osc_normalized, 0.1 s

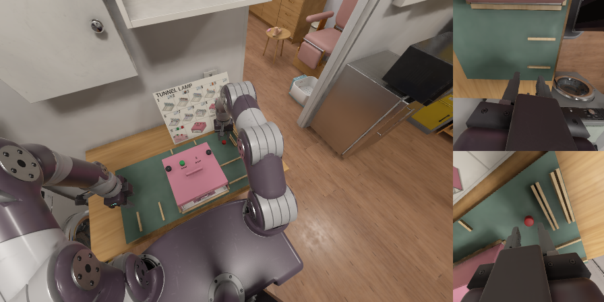R 527 -280 77, -2 1 -100, -35 -94 0, 38. L 350 210 177, 1 1 -100, -98 17 -1, 36. Base. Camera 6 -33 830, 48 -25 -84, -45 -89 0

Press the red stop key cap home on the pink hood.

[-0.004, -0.007, -0.030, 0.000, 0.000, 0.000, 0.20, 0.000, 0.000, 0.000, 0.000, 0.000, 0.000, 0.23, 0.000, 0.000, 0.000]
